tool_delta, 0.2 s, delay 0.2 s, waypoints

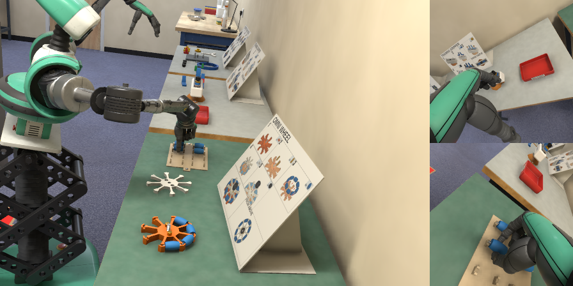R -50 639 1477, -1 100 0, -1 0 100, 8, tips 15 30 124, 16 63 125, 6 43 73, -10 40 65, -21 39 59. L -268 315 1912, 0 100 0, -94 0 -33, 96, tips 15 12 123, 21 -106 124, 4 -106 125, -13 -107 122, -28 -104 102. Base. Camera 663, 5 38 92, 99 -13 0

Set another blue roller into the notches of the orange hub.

R501453455500500499492t501513496i501489496m500500496r500500496l501500496 L500500500 B500500500
